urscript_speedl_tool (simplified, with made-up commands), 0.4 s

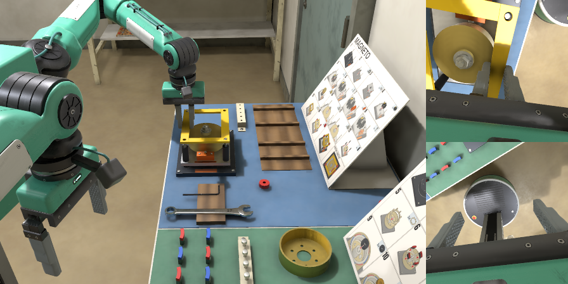R -202 446 427, 0 100 0, -31 0 -95, 110. L -91 636 1024, 0 100 0, -100 0 1, 21. Base. Camera 731, -1 57 82, 100 2 0

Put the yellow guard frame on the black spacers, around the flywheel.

right: speedl(in_tool([0.000, 0.000, 0.000, 0.00, 0.00, 0.00]), a=5)
right: rq_move(0)
left: speedl(in_tool([0.001, 0.001, 0.039, 0.01, -0.01, 0.00]), a=5)
left: rq_move(255)
set_base([0.000, 0.000, 0.000])
